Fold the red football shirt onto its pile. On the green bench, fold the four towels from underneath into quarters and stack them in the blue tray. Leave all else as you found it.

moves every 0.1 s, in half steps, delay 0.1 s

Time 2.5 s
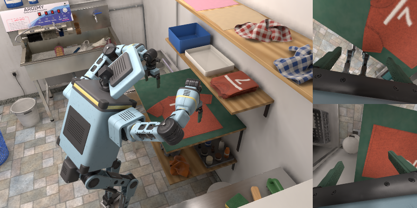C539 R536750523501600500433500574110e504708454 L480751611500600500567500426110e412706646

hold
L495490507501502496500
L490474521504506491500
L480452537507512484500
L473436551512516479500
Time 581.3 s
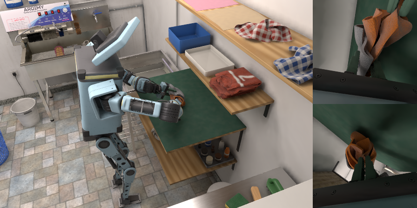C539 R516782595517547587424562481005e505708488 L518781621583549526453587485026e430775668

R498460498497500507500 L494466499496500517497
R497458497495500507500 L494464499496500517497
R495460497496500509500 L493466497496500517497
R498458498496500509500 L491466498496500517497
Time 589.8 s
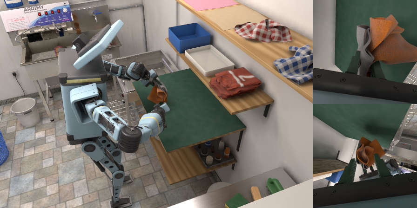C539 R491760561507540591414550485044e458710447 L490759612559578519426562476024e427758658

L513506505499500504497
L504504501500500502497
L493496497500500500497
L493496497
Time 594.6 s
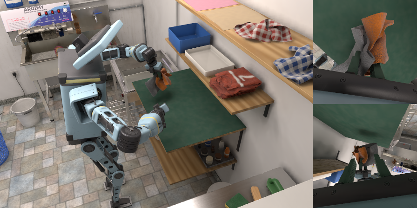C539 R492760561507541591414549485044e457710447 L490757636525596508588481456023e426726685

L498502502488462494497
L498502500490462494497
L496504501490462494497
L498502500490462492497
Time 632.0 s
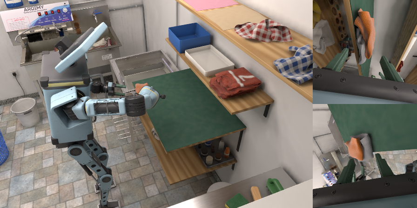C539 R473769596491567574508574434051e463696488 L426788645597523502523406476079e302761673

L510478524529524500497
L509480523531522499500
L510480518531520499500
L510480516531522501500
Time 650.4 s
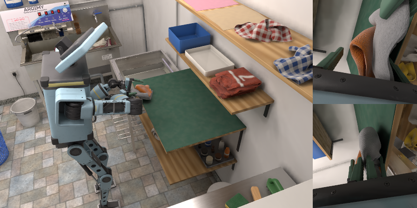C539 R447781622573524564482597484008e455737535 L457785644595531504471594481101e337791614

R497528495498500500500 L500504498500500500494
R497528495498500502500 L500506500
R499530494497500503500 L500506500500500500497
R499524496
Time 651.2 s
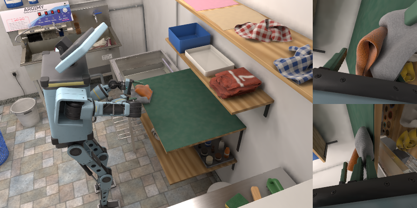C539 R446791620572528563479596482008e453741534 L457787644595531504470594481085e336791613

hold
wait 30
R500494500 L496496499502500500506
R500486500 L487494499505502497519
R500478502502500498500 L479492499507502496500
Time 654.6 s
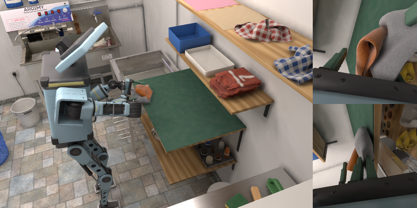C539 R446791620572528563479596482008e453741535 L457787644595531504471594482088e336791613

R501474504 L475490497507502496508e466496514
R499472504502500498500 L472494496507502496500e462496515
R501470504502500498500e505480505 L472496496507502496500e461494509
R499472504e505480505 L472502496507502496500e466492493
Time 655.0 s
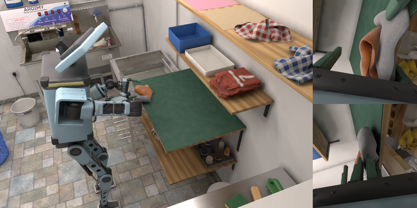C539 R446786621573526564481597483008e454739535 L452785643596528504473596488110e329790616

R499468504503500497500e505482503 L473502498505502495500e470490484
R498480502 L477508497503502495500e473492488
R500482502 L483504498e479494499
L492502500e488496503
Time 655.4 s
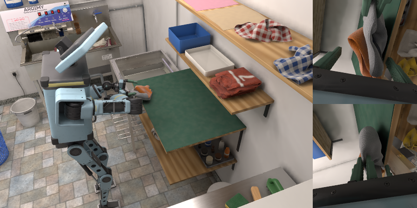C539 R446780622573525564482597484008e455736535 L446786643597524504476597492110e322789614

Le496498501
hold
hold
hold
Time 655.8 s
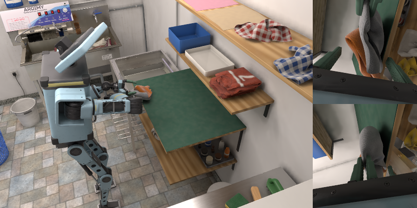C539 R446779622573525564482597484008e455735535 L445786643597524504477597492110e321788614

L503498497
L511496495
L517494494
L523494493
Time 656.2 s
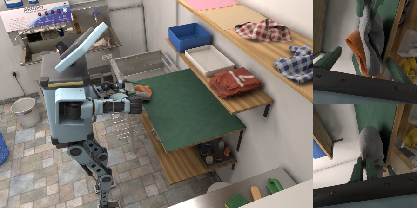C539 R446779622573525564482597484008e455735535 L446785642597524504477597492110e322788613

L525494494
L526496498
L520500500
L515500501
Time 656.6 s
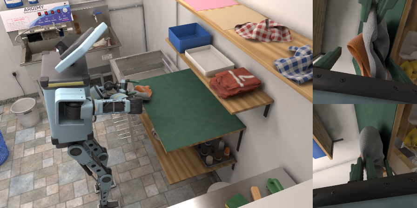C539 R446779622573525564482597484008e455735535 L451784641597524504476597492110e328789611

R495504497 L508500500
R492512494502500498500
R490520490503500497500
R489526488
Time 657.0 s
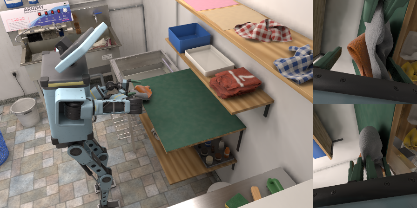C539 R445780621573524564482597484008e455736535 L453784641597524504476597492110e330790611

R489528488502500498500
R489530488502500498500
R489530488
R492530490502500498500
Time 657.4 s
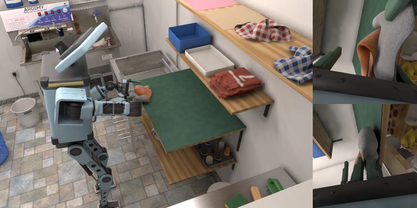C539 R443786619573522564483597485008e453741535 L453784641597524504476597492110e330790611

R494524491
R495516495
R497510497502500500500
Re501510494
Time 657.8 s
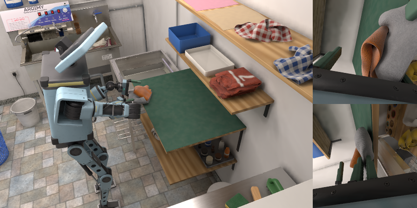C539 R441791617574521564484598486008e451744534 L453784641597524504476597492110e330790611

hold
hold
hold
hold
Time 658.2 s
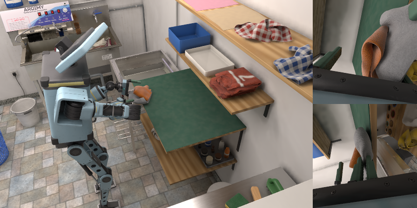C539 R441792617573521565484598486008e451746534 L453784641597524504476597492110e330790611

L490502500502500500500
L477504499e469494509
R500500500 L463508500502502500500
L453512502504506501494
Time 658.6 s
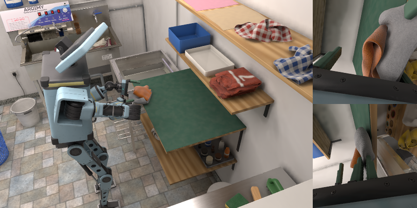C539 R441792617574521564484598486008e451746534 L451785641597524504477597493110e327790612

L449516503506512501500
L449510503506518499488
L452508507506520499500
L453504511506522501489
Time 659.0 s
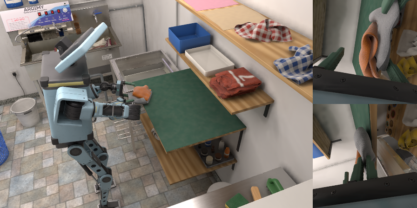C539 R441792617574521564484598486008e451745534 L440787642597524497476597498097e314786623

L458496512504524501500e444452623
L462486513502522500485e453440627
L466480514500518500500e466440606
L474472510500514500490
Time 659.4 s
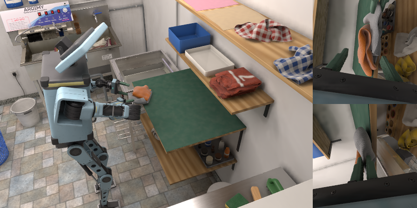C539 R441792617573521564484598486008e451746534 L431787645595524482476597505072e302776648

L487474505500508500500
L500474500
L504486499
L502494500
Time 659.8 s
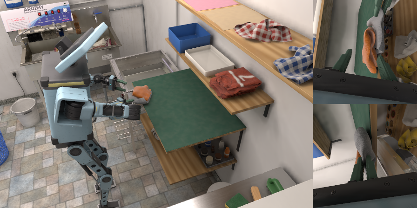C539 R441792617574521564484598486008e451746534 L427781646594524476477597507062e299770658

hold
hold
R498504498502500498500
R495512497503500495500e492522490
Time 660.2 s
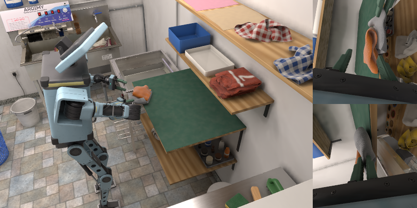C539 R441792617574521564484598486008e451746534 L428780646594524476477597507062e299770657

R495520495507500494500e485540481
R495524495508500492500e480548476
R495528495508500490500e478548476
R498526498508498490500e475546479
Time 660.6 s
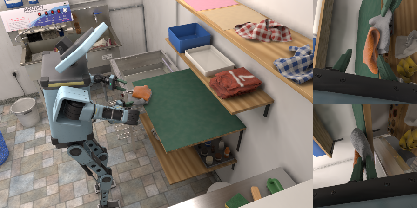C539 R440796616575514565489599491008e448753531 L428780646594524476477597507062e299770657

R500528500508498490500e475542479
R502526500508500490500e477532489
R500522500506500492500
R500516502505500495500
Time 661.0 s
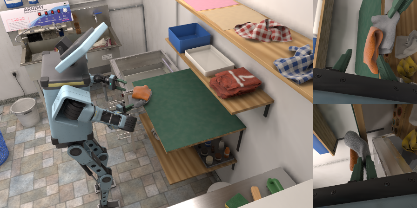C539 R440802616575505566496600496008e443762527 L428780646594524476477597507062e299770657

hold
R500502500
hold
hold
L502504498499500496500
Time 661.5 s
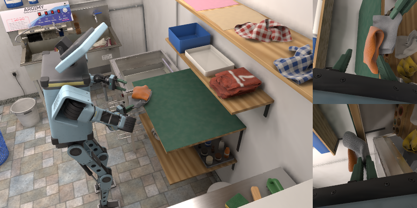C539 R440804616575503566498600498008e441763527 L428780646594524476477597507062e299770657

L505510495498500492500
L508516492497498488500
L510520490495498485500
L512522489494498483500
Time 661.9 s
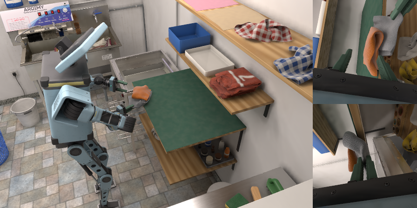C539 R440804616575504566497600498008e441763527 L429783645596517476484599505062e299769659

L513524493496496484500e548444614
L511524495497496486500e550466577
L513516493497498486500e544490541
L519510492497500488500e536508514
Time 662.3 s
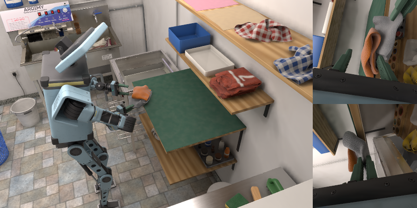C539 R440804616575504566497600497008e441763528 L432788643597505478495600502062e308760678

L525506492498500492500e528520498
L529502491499500496500
L529502493
L529494493500500498500
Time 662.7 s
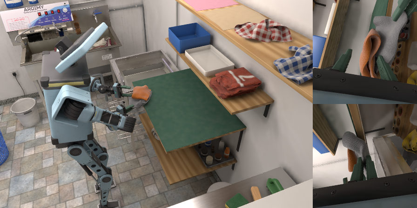C539 R440804616575504566497600497008e441763527 L437789641598500478500600501062e314764679

L527496494
L521498495
L518498498
hold
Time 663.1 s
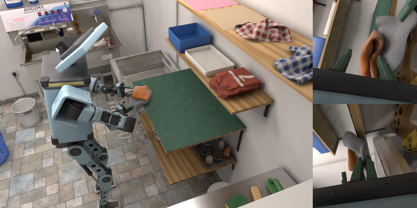C539 R440804616575504566497600498008e441763527 L442788640598499478501600500062e318768676

hold
L500498500
hold
hold
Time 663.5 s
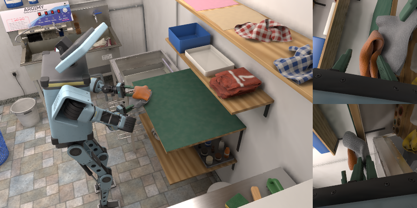C539 R440804616575504566497600497008e441763527 L443788640598500478501600500062e319769675

L506502499502500508500
L508502498503500512500
L505496495503500512500e475566370
L502500500505500515500e484568348
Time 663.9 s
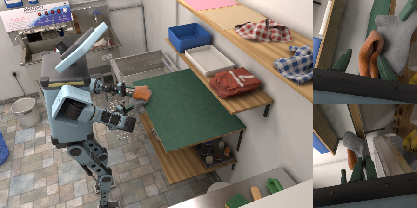C539 R440804616575504566497600497008e441763527 L444788640597505478495600502062e316774668

L500506502504500518500
L504508501504500520500
L508504500505500523500
L508506500506498527500
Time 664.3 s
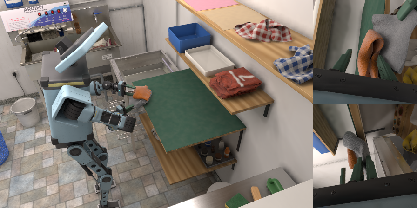C539 R440804616575504566497600497008e441763527 L445789639596519478482598505062e315784644

L508504498507498529500
L508504498507500529500
L508504498505500530500
L508504498504500528500
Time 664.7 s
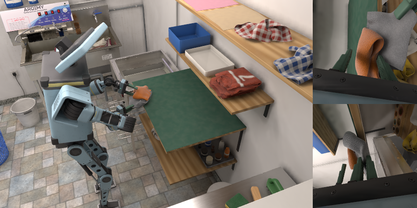C539 R440804616575504566497600498008e441763527 L447790639590540480461592509062e323789636

L506502499505500521500
L502502500503500514490
L498506500
L496510501500500502482
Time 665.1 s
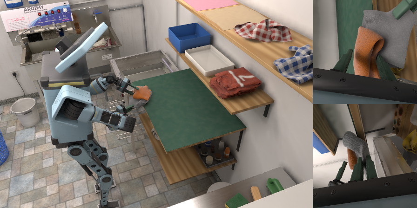C539 R440804616575504566497600498008e441763528 L447790639583552482449585511053e331790636

L496510501
L496508501500500500490
L494508501
L494508501500500500490
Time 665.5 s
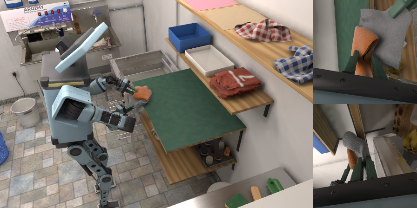C539 R440804616575504566497600498008e441763527 L446792639583553482449585511032e330790636

L494508501
L494506501
hold
hold
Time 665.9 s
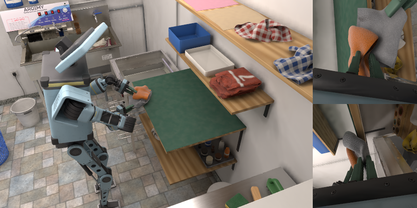C539 R440804616575504566497600497008e441763527 L445794640583553482448585511022e328790636

L500500500500500500496
hold
L500500500500500500496
hold
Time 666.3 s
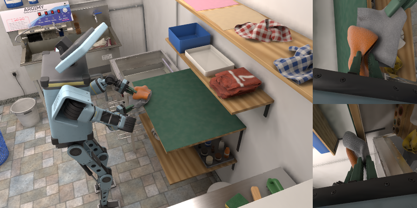C539 R440804616575504566497600497008e441763527 L445793640583553482449585511014e328790636

L502500500500500500496
hold
L500500500500500500497
hold
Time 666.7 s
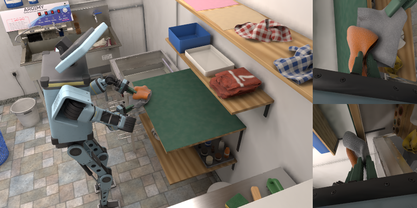C539 R440804616575504566497600497008e441763527 L445793640583553482449585511009e328790636

hold
hold
L502502500500500500497
R500500500500500500500 L502500500500500500506
R500494500498500502500 L504492499500500502506
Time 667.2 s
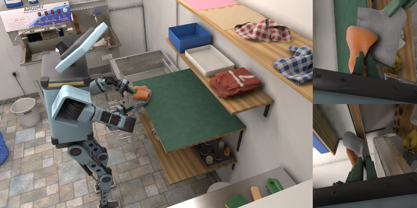C539 R440804616575504566497600497008e441763527 L445793640583553482449585511008e328790636

R502488500497500505500 L506480501
R502482500494500508500 L510468500501500504500
R502478500490500510500 L513462501501500506500
R502476502490500510500 L516460500501500506500
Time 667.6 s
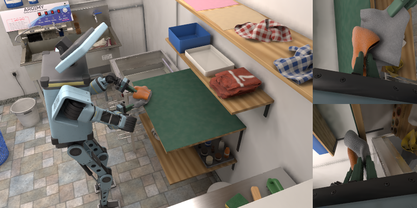C539 R441801616575508566494600495008e443761527 L446790640582554482447584512008e332790637

R502476502490500510500 L520462500501500506500
R502482500492500510500 L526466498500498510500
R502486500494500508500 L530470497502496516500
L532474497504494520500
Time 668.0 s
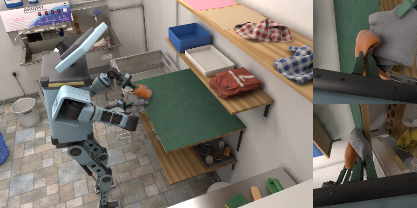C539 R441796616574519565486598488008e447758525 L451781640579559483442581512008e343791640

L534478496504494520500
R498500500 L536478498502492520500e581480531
L536478498502492520500e578472546
L536478498502494520500e576466546
